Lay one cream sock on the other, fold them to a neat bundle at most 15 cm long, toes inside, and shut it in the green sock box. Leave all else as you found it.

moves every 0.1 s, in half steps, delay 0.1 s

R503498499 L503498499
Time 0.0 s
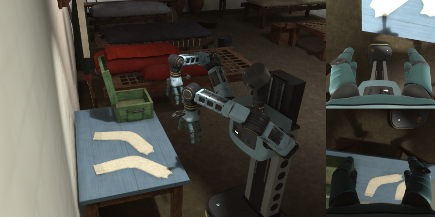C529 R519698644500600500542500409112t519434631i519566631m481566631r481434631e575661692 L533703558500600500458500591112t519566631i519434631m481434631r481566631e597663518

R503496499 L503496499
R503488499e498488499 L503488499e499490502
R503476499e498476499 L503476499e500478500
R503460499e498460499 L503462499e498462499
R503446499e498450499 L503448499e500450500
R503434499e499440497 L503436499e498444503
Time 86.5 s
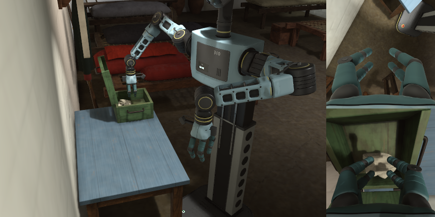C529 R451715692500600501523501403027t519478631i519522631m481522631r481478631e500602694 L537667473500600500554500584035t519526631i519474631m481474631r481526631e612597475

hold
hold
hold
hold
R498492499500478500500t500497500i500503500m500503500r500497500
R496484500500456500500t500494500i500506500m500506500r500494500
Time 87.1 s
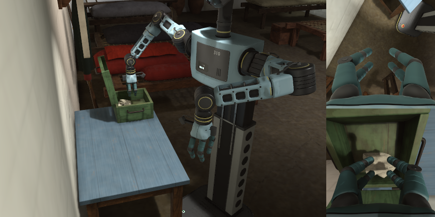C529 R451714692500600501525501403027t519478631i519522631m481522631r481478631e501601694 L537667473500600500554500584035t519526631i519474631m481474631r481526631e612597475

R491478499500436500500
R491476499500430500500t500494500i500506500m500506500r500494500e513500505
R489474498500428500500i500505500e515502506
R491474499500426500500t500494500i500506500m500506500r500494500
R491474499500426500500
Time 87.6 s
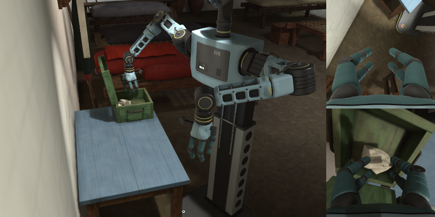C529 R449710691500600500562500422043t519471631i519529631m481529631r481471631e503601695 L537667473500600500554500584035t519526631i519474631m481474631r481526631e612597475

R491476499500426500500t500494500i500506500m500506500r500494500
R490476497500426500500
R490474497499428502500t500495500i500506500m500506500r500494500
R491474499499428502500
R491474499500428500500t500495500i500506500m500506500r500494500e511504504
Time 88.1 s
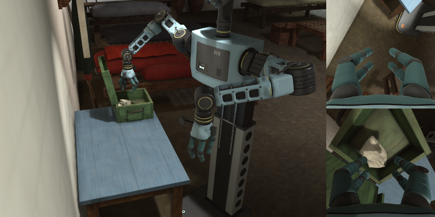C529 R446705691500600500594500466058t519463631i519537631m481537631r481463631e505600696 L537667472500600500554500584035t519526631i519474631m481474631r481526631e612597475

R491474499500426500500
R491474499500426500500t500495500i500506500m500505500r500495500
R491474499500426500500t500496500m500504500r500496500
R491476499500430500500
R494482499500450500500
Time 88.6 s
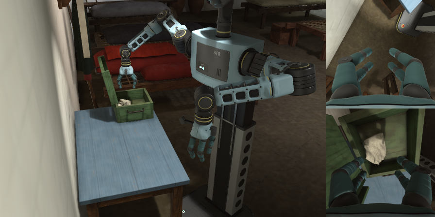C529 R444701691500600500599500510070t519457631i519543631m481543631r481457631e506601696 L537667473500600500554500584035t519526631i519474631m481474631r481526631e612597475

hold
R501496498500488500500
R503498499
hold
hold
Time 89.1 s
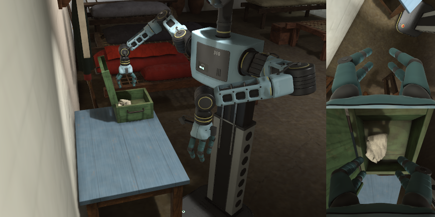C529 R444699691500600500596500528071t519456631i519544631m481543631r481456631e506600696 L537667473500600500554500584035t519526631i519474631m481474631r481526631e612597475

R501464503500500504500t500499500i500501500m500501500r500499500
R500428504498500508500m500502500r500498500e542482508
R499386506497500510500e561472511
R500362507496500511500t500499500i500502500e571470509
R500346507496500514500e571466505
R499342509496500514500t500498500m500501500r500499500e566470502
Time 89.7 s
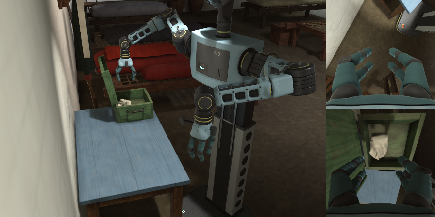C529 R443685691496600498596504528073t519455631i519545631m481545631r481455631e514597698 L537667473500600500554500584035t519526631i519474631m481474631r481526631e612597475

R496340507496500514500
R486344504495500513500i500501500m500502500r500498500
R456360495495500516500
R423386485494500518500t500499500i500502500
R389426472494500518500
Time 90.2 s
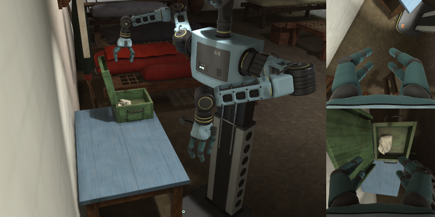C529 R440655692486599496595514527076t519454631i519546631m481546631r481454631e524591698 L537667472500600500554500584035t519526631i519474631m481474631r481526631e612597475

R366464463494500518500t500499500m500501500r500499500
R354492456495500516500t500499500e381538481
R348504454495500516500t500499500i500501500m500502500r500498500
R349508453495500516500t500499500
R354510456495500516500t500498500i500502500
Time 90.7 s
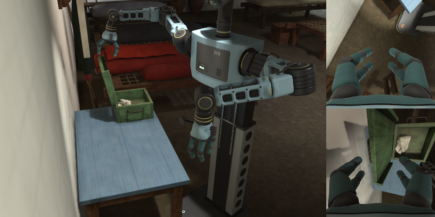C529 R412647685475597493593526527079t519452631i519548631m481548631r481452631e500597693 L536667472500600500554500584035t519526631i519474631m481474631r481526631e612597475

R373510460495500516500t500499500
R395510466496502514500i500501500m500501500
R433508476
hold
hold
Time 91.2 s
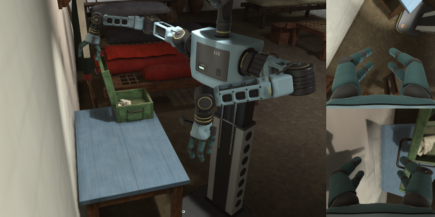C529 R391648679468594490591533526081t519451631i519549631m481549631r481452631e485606685 L536667472500600500554500584035t519526631i519474631m481474631r481526631e612597475

hold
hold
hold
R505520499501500498500
R511542502502498497500
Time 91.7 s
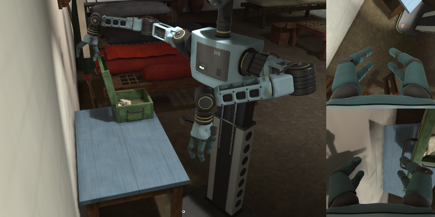C529 R389649678467594490590534526081t519451631i519549631m481549631r481452631e483607684 L537667473500600500554500584035t519526631i519474631m481474631r481526631e612597475

R515558502503498495500
R520562505504498493500
R525550505505500487500
R531536507506500478500
R534522509508500470500
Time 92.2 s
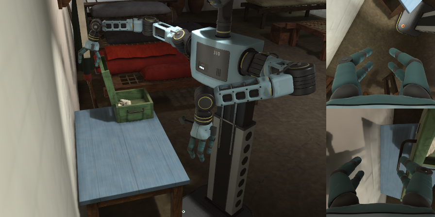C529 R392659679472596492592529527081t519451631i519549631m481549631r481452631e484607685 L537667473500600500554500584035t519526631i519474631m481474631r481526631e612597475

R538516511510500467500
R534522509509500468500
R531530507507500472500m500501500
R525544505508500475500
R520550505508500479500t500502500i500498500m500499500r500502500
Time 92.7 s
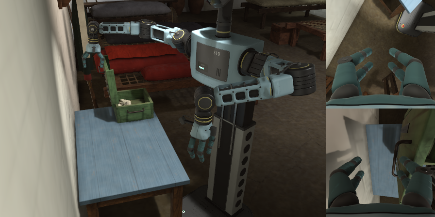C529 R397663680490599497595510529081t519451631i519548631m481548631r481452631e480611681 L537667472500600500554500584035t519526631i519474631m481474631r481526631e612597475

R519554504507500481500t500501500i500499500m500499500r500501500
R522550506506500485500t500504500i500496500m500497500r500504500
R532532509502500492500t500508500i500489500m500489500r500512500
R543514514500500500500t500516500i500476499m500476499r500524499
R552500514499500506500t500526497i500462493m500462493r500538493
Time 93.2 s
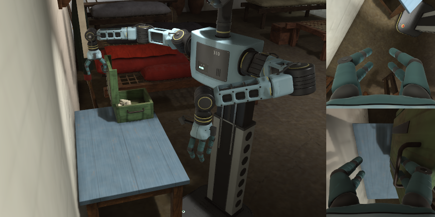C529 R401673682503600501596497529073t519455631i519545631m481545631r481455631e477615678 L536667472500600500554500584035t519526631i519474631m481474631r481526631e612597475

R558494516t500525495i500464490m500464490r500536490
R556496515497500505500t500493501i500508500m500509500r500488501
R553498513497500505500t500489502i500509500m500509500r500481504
R550500513t500485503i500515501m500515500r500476505
R556500515t500498500i500506500m500506499r500492501e551460528
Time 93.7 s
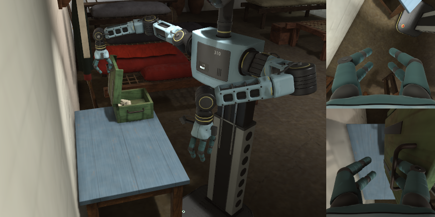C529 R411673685501600501596499528046t519469631i519531631m481531631r481475630e486604686 L537667473500600500554500584035t519526631i519474631m481474631r481526631e612597475

R562502518i500499500m500500499e551462523
R564502517498500503500t500504500i500495500m500495500r500503500e550466522
R564506517498500503500t500504500
R563508516498500503500t500505500i500495500m500495501r500505500
R563512516498500503500t500503500i500496500m500496500
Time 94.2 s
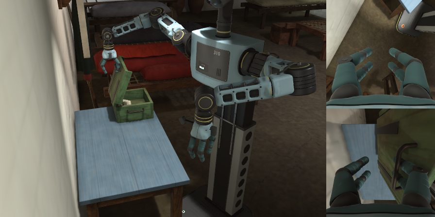C529 R423674688498600500596502528049t519469631i519534631m481534631r481469631e498594692 L537667473500600500554500584035t519526631i519474631m481474631r481526631e612597475

R563514519497500505500t500510498i500484497m500484497r500516497
R566516518497500505500t500518494i500471491m500471491r500528490
R568518519498500508500t500519493i500469488m500469489r500530488
R568522519498500508500t500517493i500472486m500472487r500527486
R568524519497500510500t500506498i500489495m500489495r500510496
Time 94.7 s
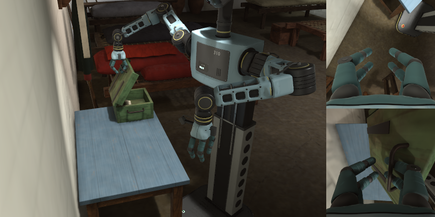C529 R434677691495600499596505528008t519486626i519510626m481511626r481492625e507590694 L537667473500600500554500584035t519526631i519474631m481474631r481526631e612597475

R571532521496500511500t500505501i500494500m500492498r500507499
R577538522496500511500t500488507i500515509m500514507r500485508
R582548523496500511500t500491505i500511507m500509505r500490506e562498509
R582556523496498514500t500492504i500514506m500511505r500487506
R579564523496500514500i500508503
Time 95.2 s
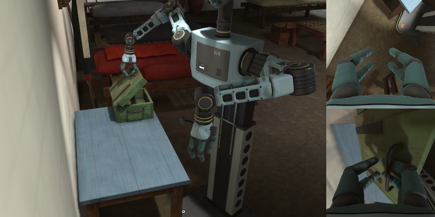C529 R448684696487599497595513528012t519484630i519513629m481514629r481488628e518586695 L537667473500600500554500584035t519526631i519474631m481474631r481526631e612597475

R574570520497500512500i500506502
R566570518497500510500m500501501
R556570515498500508500
R546566513499500506500i500499500m500498500
R538558511499500506500i500498499m500496499
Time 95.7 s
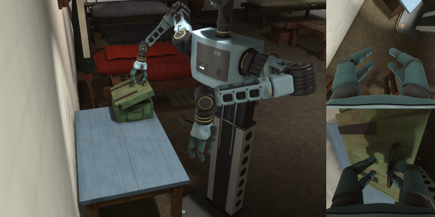C529 R462699700478597494593523528024t519482631i519522632m481522632r481482631e526590697 L537667473500600500554500584035t519526631i519474631m481474631r481526631e612597475

R526540506i500497499
R516520505i500497499m500495499
Ri500496499m500495499
Rm500495499
R503498499i500496499
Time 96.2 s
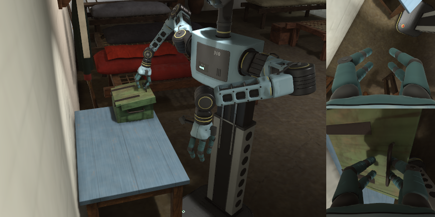C529 R466706701476597494593525528022t519482631i519520632m481520632r481482631e527593698 L537667473500600500554500584035t519526631i519474631m481474631r481526631e612597475

Rm500495498
Ri500496498
R504504500499500497500m500495498
R507510500
R509516501i500497499
R508516498
R507514500
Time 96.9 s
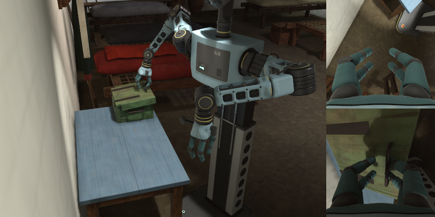C529 R467708701477597493593524527019t519482631i519518630m481517631r481482631e526594698 L537667473500600500554500584035t519526631i519474631m481474631r481526631e612597475

R507510500
R505508499i500498500
R505508499
R504508500m500498499e501508503
R504508500e502514504
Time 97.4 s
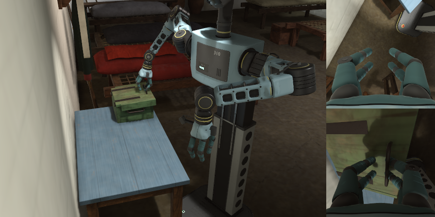C529 R468711701477597493593524527019t519482631i519517631m481517631r481482631e525595699 L537667473500600500554500584035t519526631i519474631m481474631r481526631e612597475

R504508500e501510503
R504508500i500499500
R504508500
R507506500t500497500i500502500m500501500r500497500
R507504500i500503500m500502500
